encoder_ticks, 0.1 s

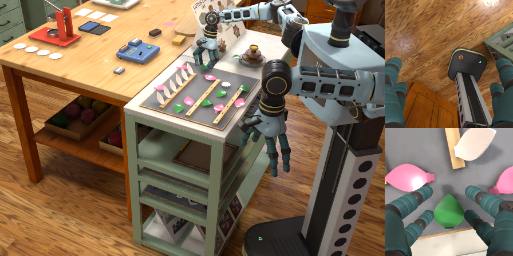R joints 99 109 -113 80 -77 70 -161, 293 -641 910, 19 14 -97, 62 -79 1, 39, tips 19 -27 131, 19 28 131, -19 29 131, -19 -28 131. L joints -15 128 26 99 -53 91 -53, 431 348 1190, 0 0 -100, 24 -97 0, 112, tips 19 66 131, 19 -66 131, -19 -66 131, -19 66 131. Torso joints 735. Base. Camera 855 1163 1918, -22 -78 -59, -97 25 3
3170,3293,766,2956,1170,2839,215,39,19,-27,131,19,28,131,-19,29,131,-19,-28,131,1882,3504,2339,3170,1448,3079,1440,112,19,66,131,19,-66,131,-19,-66,131,-19,66,131,735,0,0,2048

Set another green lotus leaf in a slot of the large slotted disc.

3166,3301,801,2966,1161,2870,224,39,19,-27,131,19,27,131,-19,26,131,-19,-26,131,1882,3504,2339,3170,1448,3079,1440,112,19,66,131,19,-66,131,-19,-66,131,-19,66,131,735,0,0,2048
